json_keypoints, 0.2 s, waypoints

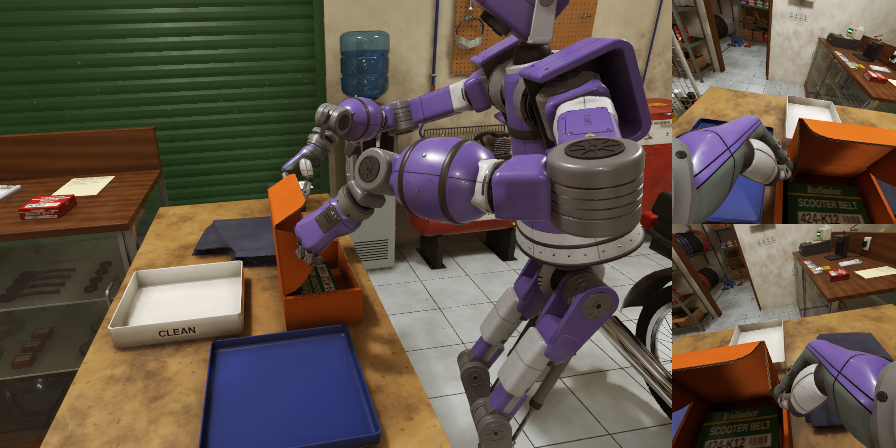R 536 -23 1028, -14 63 -77, 97 -8 -24, 0, tips 11 42 122, 21 49 125, 4 51 126, -12 51 122. L 481 229 1029, 14 -63 -77, -84 -48 24, 0, tips 13 -45 124, 21 -52 126, 4 -51 126, -13 -51 122. Camera 395 989 1402, 5 -92 -40, -100 -5 -3
{"right": {"points": [553.2, -98.2, 1119.9, 526.8, -22.1, 1030.4, 546.1, -23.7, 1025.6], "thumb": [11.2, 42.2, 122.4], "index": [21.1, 49.2, 125.3], "middle": [3.8, 51.3, 125.5], "ring": [-12.4, 50.7, 121.6]}, "left": {"points": [464.0, 304.2, 1121.0, 472.1, 224.3, 1031.2, 489.0, 233.9, 1026.5], "thumb": [13.4, -45.3, 123.7], "index": [20.8, -51.9, 125.7], "middle": [4.0, -51.3, 125.5], "ring": [-12.7, -50.7, 121.6]}}

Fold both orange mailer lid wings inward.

{"right": {"points": [567.5, -130.4, 1119.2, 541.1, -54.2, 1029.7, 560.4, -55.8, 1024.9], "thumb": [11.2, 43.8, 121.9], "index": [20.6, 47.1, 124.3], "middle": [4.0, 49.4, 124.6], "ring": [-12.5, 50.8, 121.6]}, "left": {"points": [463.9, 339.9, 1120.4, 472.0, 260.1, 1030.7, 488.9, 269.7, 1025.9], "thumb": [14.9, -45.7, 122.6], "index": [20.8, -49.3, 124.7], "middle": [4.2, -50.3, 124.6], "ring": [-12.7, -50.8, 121.6]}}
